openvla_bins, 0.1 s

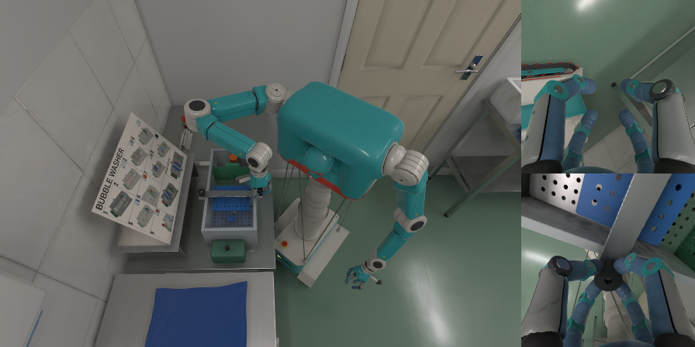R -6 68 1064, 0 59 81, 39 -74 55, 22, tips 0 -17 121, 18 0 121, 0 18 121, -18 0 121. L 471 564 1402, -40 72 56, 24 68 -70, 40, tips 0 27 123, 26 0 123, 0 -26 123, -26 0 123. Base. Camera 1883, -1 -59 -81

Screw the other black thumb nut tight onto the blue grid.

128 128 128 128 153 162 16 128 128 128 128 128 128 128 128 128 128 128 128 128 128 128 128 128 128 80 128 128 128 128 128 128 128 128 128 128 128 128 128 128 128
